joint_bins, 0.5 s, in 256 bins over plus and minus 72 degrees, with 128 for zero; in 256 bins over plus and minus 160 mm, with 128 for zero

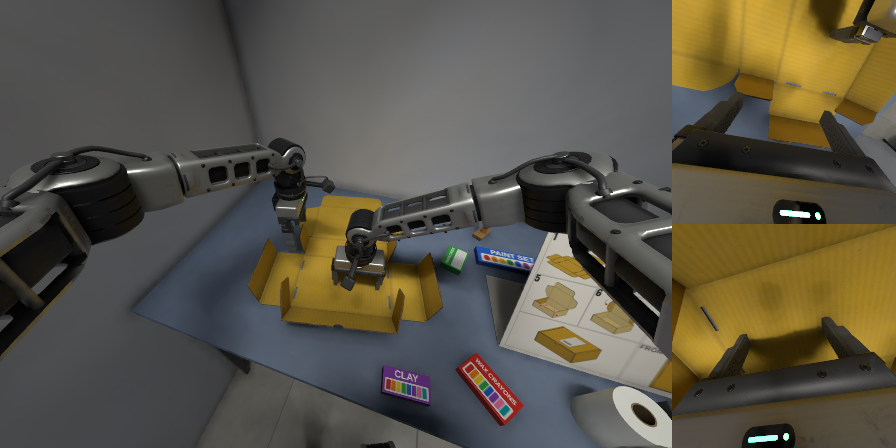R joints 82 20 -118 88 -98 59 -97, 431 -83 15, 1 0 -100, 20 98 0, 100. L joints 83 12 -99 60 -88 80 -51, 531 65 116, -6 0 -100, -99 15 6, 108. Torso joints 467. Base. Head -4 45. Camera 120 -6 543, 71 -5 -70, -7 -100 0

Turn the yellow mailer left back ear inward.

128 128 128 128 128 128 128 231 125 110 129 89 131 132 107 250 128 128 128 128 128 128
